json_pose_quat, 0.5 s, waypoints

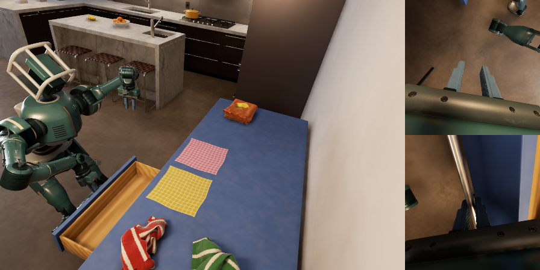R 373 -137 746, 43 -1 -90, 90 -2 43, 12. L 331 259 1051, -1 0 -100, -98 -17 1, 31. Base. Camera 1104 -767 1761, -24 78 -57, 93 36 10
{"right": {"position": [0.373, -0.137, 0.746], "rotation": [0.157, 0.695, 0.684, 0.155], "gripper": 0.012}, "left": {"position": [0.331, 0.259, 1.051], "rotation": [0.001, 0.766, -0.642, -0.004], "gripper": 0.031}, "base": [0.000, 0.000, 0.000]}

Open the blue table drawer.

{"right": {"position": [0.358, -0.136, 0.744], "rotation": [0.139, 0.699, 0.688, 0.137], "gripper": 0.006}, "left": {"position": [0.330, 0.258, 1.052], "rotation": [0.001, 0.771, -0.637, -0.003]}, "base": [-0.001, 0.000, 0.000]}
